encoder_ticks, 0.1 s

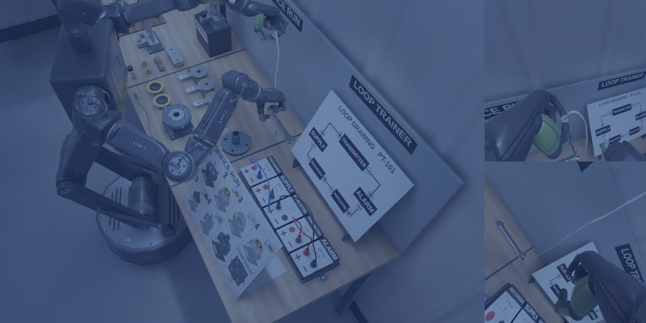R joints 73 36 -51 93 49 -84 7, 611 -197 289, 22 -26 -94, 86 50 6, 16, tips 17 25 106, 17 69 108, 6 44 74, -10 40 66, -22 40 59. L joints 101 8 -62 71 50 -83 86, 628 -52 484, 29 -50 -82, -93 -33 -13, 2, tips 16 -34 106, 19 -59 107, 7 -45 62, -11 -43 55, -22 -42 51. Torso joints 459. Base. Camera 412 -1055 1294, 6 56 -82, 99 -11 -1
2883,2457,1472,3111,2605,1095,2126,16,17,25,106,17,69,108,6,44,74,-10,40,66,-22,40,59,3201,2136,1346,2856,2622,1104,3031,2,16,-34,106,19,-59,107,7,-45,62,-11,-43,55,-22,-42,51,459,0,0,2048

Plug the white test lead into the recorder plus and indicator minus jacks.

2883,2458,1472,3111,2605,1095,2126,16,17,25,106,17,69,108,7,44,74,-10,40,66,-21,39,59,3200,2136,1346,2856,2622,1105,3031,0,17,-40,102,20,-53,104,7,-45,62,-10,-43,55,-22,-42,51,459,0,0,2048
